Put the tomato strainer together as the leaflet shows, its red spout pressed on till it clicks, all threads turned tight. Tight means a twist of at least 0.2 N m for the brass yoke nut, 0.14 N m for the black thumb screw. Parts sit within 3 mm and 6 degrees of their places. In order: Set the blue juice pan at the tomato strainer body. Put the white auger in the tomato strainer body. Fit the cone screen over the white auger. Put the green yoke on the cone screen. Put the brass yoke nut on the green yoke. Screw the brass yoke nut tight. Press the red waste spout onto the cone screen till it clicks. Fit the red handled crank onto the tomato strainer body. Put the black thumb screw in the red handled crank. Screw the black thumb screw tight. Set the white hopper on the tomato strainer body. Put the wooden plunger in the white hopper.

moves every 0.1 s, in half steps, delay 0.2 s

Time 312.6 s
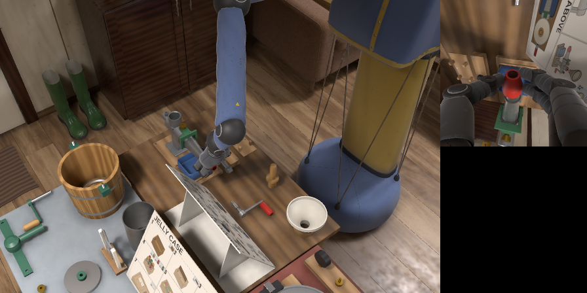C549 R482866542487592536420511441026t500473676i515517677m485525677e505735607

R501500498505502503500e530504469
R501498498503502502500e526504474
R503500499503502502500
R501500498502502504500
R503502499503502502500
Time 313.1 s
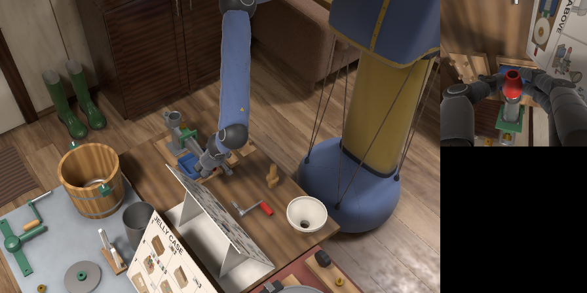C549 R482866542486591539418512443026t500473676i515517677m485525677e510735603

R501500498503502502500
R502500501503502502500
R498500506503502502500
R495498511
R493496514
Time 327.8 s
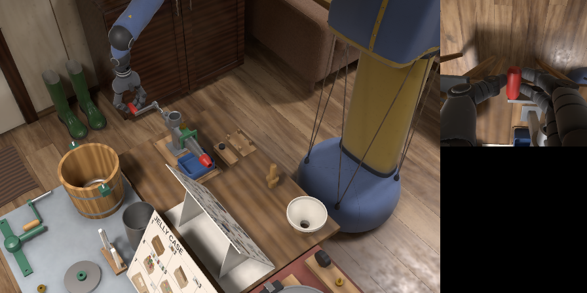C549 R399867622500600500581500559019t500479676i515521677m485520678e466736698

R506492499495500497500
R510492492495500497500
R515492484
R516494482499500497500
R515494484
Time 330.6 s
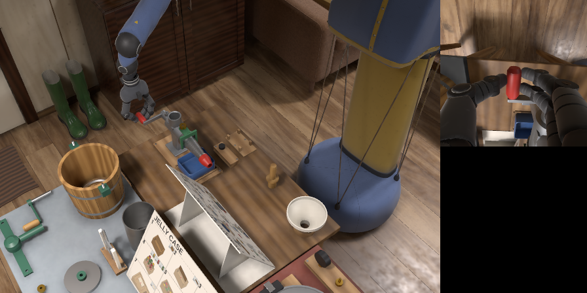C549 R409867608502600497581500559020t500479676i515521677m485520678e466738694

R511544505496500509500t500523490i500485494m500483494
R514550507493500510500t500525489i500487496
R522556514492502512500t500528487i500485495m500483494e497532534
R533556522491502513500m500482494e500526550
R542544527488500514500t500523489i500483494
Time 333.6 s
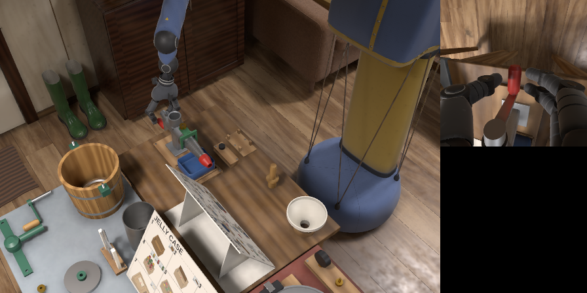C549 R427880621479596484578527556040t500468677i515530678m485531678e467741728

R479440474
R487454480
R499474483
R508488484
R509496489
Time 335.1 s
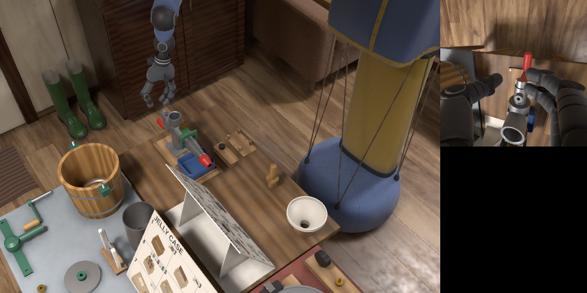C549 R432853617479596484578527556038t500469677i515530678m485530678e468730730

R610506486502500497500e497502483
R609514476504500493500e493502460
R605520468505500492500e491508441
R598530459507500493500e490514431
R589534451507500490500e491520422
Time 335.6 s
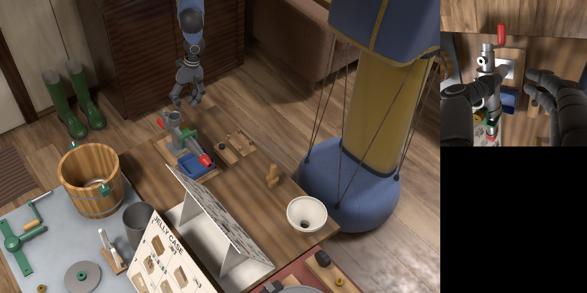C549 R461857612482597486579523556038t500469677i515530678m485530678e467730723

R585540446508500488500e493526412
R579542442509500487500e496528400
R570544436510498485500e500528397
R563542436510498485500
R547532450509500487500
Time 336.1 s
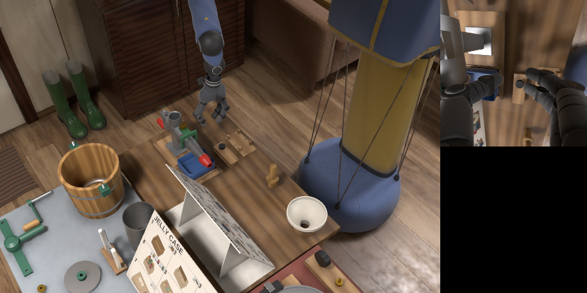C549 R483868597492599494581510558038t500469677i515530678m485530678e466736697

R531518463507500490500
R516506482504500493500
R507500497
hold
hold
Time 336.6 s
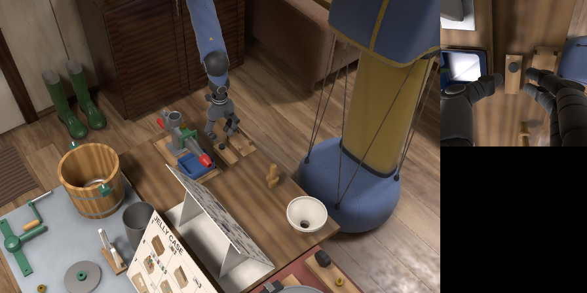C549 R491874589500600499581500558038t500469677i515530678m485530678e467740684

R501524498
R498550496
R499562497501500503500
R499558497
R503546499e503526488
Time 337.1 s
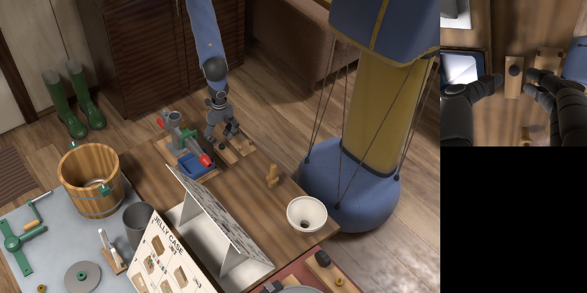C549 R490883588500600500581500558038t500469677i515530678m485530678e468746682

R502532501
R503512499
hold
hold
Rt500505500i500495500m500495500
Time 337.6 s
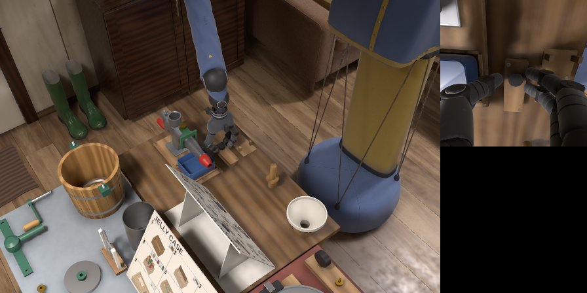C549 R490891588500600500581501558038t500469677i515530678m485530678e468750680

hold
R503498499t500505500i500495500m500495500
Rt500505500i500495500m500495500
Rt500505500i500495500m500495500
Rt500505500i500495500m500495500
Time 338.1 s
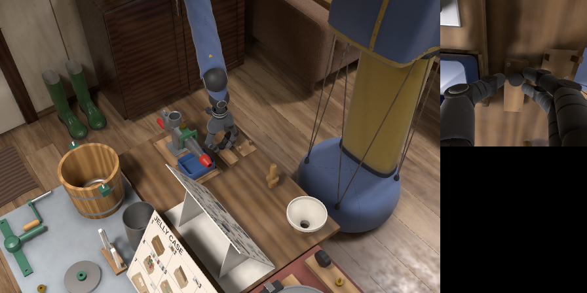C549 R490891588499600499581501558026t500475676i515524678m485524678e468750680

Rt500505500i500495500m500495500
Rt500505500i500495500m500495500
Rt500499500i500500499m500495500
Rt500506498i500495498m500496499
Rt500518492i500486494m500488495
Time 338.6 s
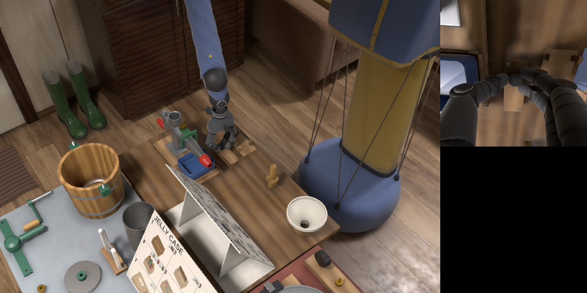C549 R490891588499600499581501558017t500480677i515520679m485518678e468750680

Rt500523489i500482493m500485493
R503486499t500521490
R503466499t500520491m500485494
R499450504500498500500i500482494
R493444510500494500500
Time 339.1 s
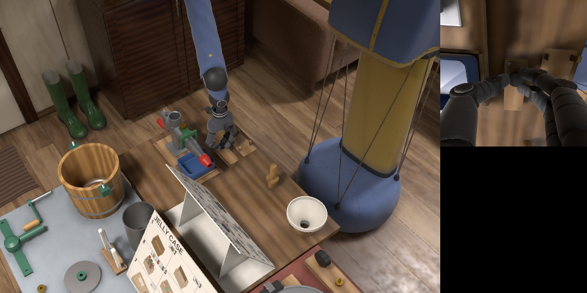C549 R490888588499600499581501558013t500482676i515519678m485517678e468749681

R482440527500486500500
R468434546500476500500
R455430554500472500500t500521490i500481492m500484493e494446563
R449424548502472501500t500524489i500479491m500481492e497444555
R446422539503474499500t500527487i500477490m500479491e499450552
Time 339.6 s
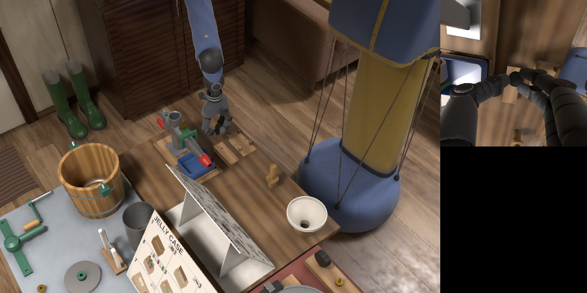C549 R482872597499600499571502571013t500482676i515519678m485517678e466737694

R441428535503474499500t500528486i500476490m500478490e502458549
R431430532500474500500e504458545
R425436530500474500500
R419446526502472501500
R411456519502468501500
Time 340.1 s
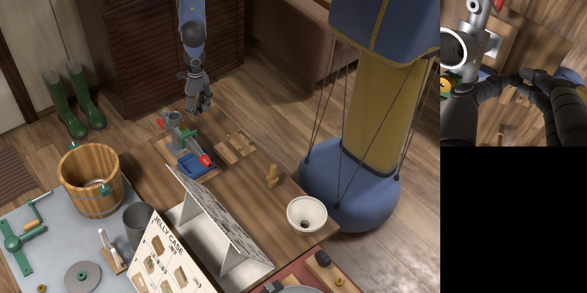C549 R464853607499600499551502586013t500483675i515519678m485517677e467724708

R409472505502470501500
R411488490502474501500
R426498482501480503500
R447504482499488502500e499502468
R472504489499494502500
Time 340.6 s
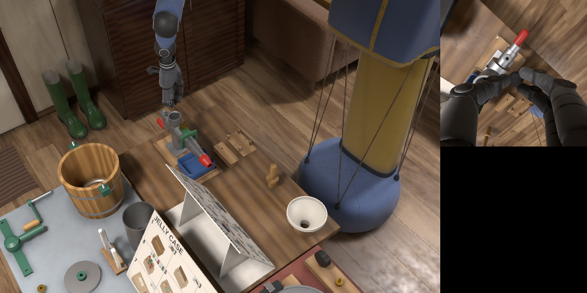C549 R440847607500600500527501596013t500483675i515519678m485517677e467721706

R491500496t500524489i500478491m500480492
Rm500481492
Rt500519492i500482493m500485494
hold
R504498498502500501500
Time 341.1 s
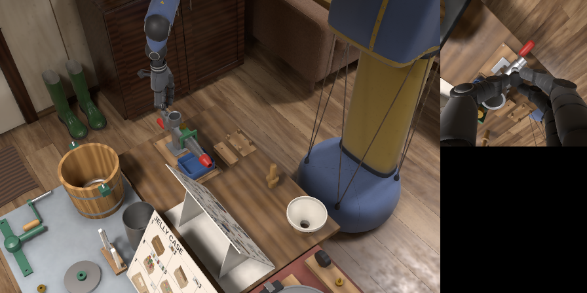C549 R436848606499600499525501597013t500482676i515519678m485517677e467720703

R504498498503500499500
R504498498504500501500
R504498498506500499500
R504500498
R504504498503500499500
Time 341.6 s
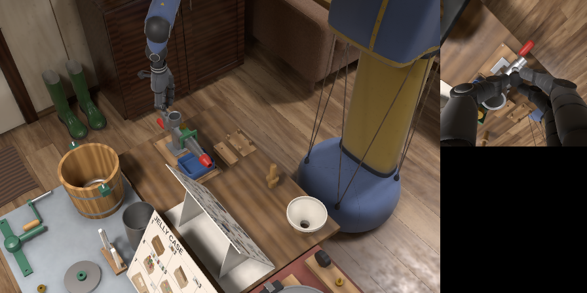C549 R436849605500600502525498597013t500482676i515519678m485517677e467720700

R504506501503500499500
R504508501
R503510499
R503512499
R503514499
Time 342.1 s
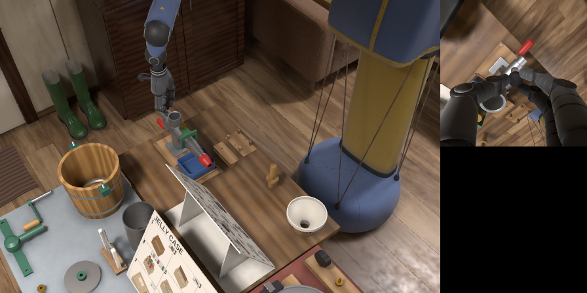C549 R437851605501600504525496597013t500482676i515519678m485517677e467721698

R503514499
R503508499
R503502499
Rt500520491i500481493m500483493
Rt500523489i500479491m500481492
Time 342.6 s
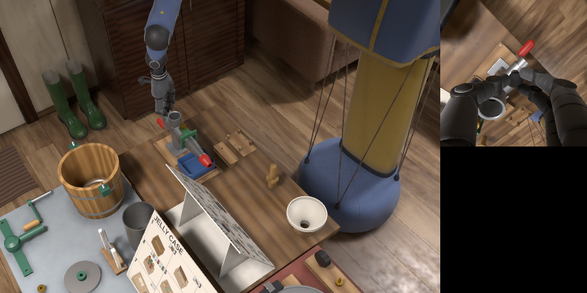C549 R436855606501600504525496597013t500482676i515519678m485517677e467723697

Rt500526487i500476490m500479490
R503498499500522500500t500527486i500475489m500478490
R503498499500558500500
R501498498500582500500
R503496499502592501500e497530505
R503496499502572501500
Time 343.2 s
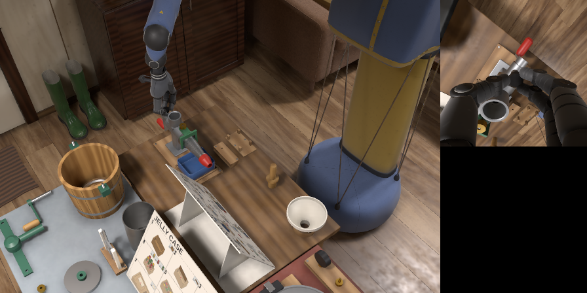C549 R436855606502600503551496586012t500483675i515519678m485517677e466727699

R504496498500534500500
hold
R506496499499502502500
hold
R504496498500500500500
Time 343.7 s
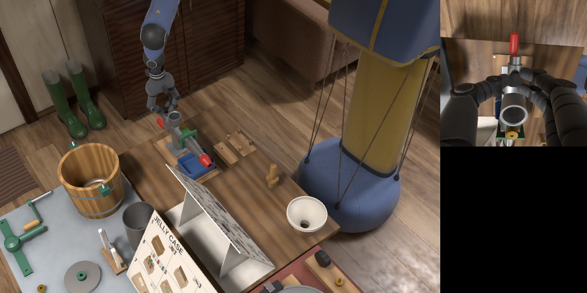C549 R436855606503600503581496558012t500483675i515519678m485517677e466729700

Rt500514494i500487495m500489495
Rt500499500i500499500m500499500
Rt500498500i500501500m500501500
Rt500498500i500502500m500502500
Rt500497500i500503500m500503500
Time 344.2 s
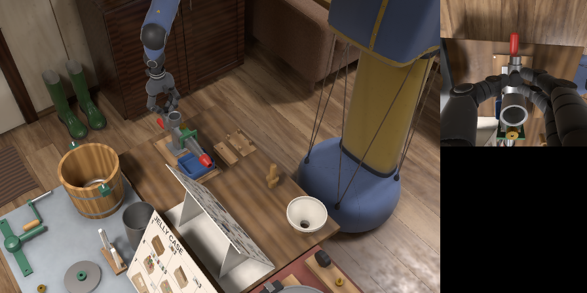C549 R436855606502600503581496558016t500481676i515520678m485518678e466729700

Rt500492500i500508500m500509500
Rt500485500i500515499m500517500
R504496501i500514499m500513500
Rt500492501i500507500
Ri500501500
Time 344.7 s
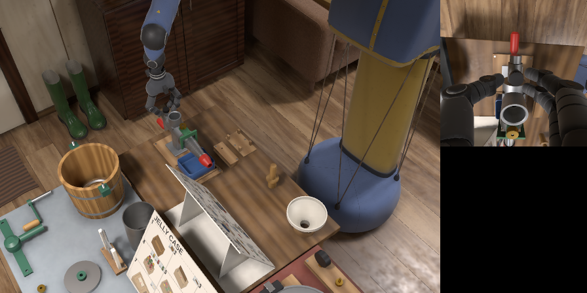C549 R436855605502600503581496558044t500467676i515534678m485532678e466729700

R511496498
R523496494498500503500i500499500
R530496491497500505500
R529496493497500505500
R529496500
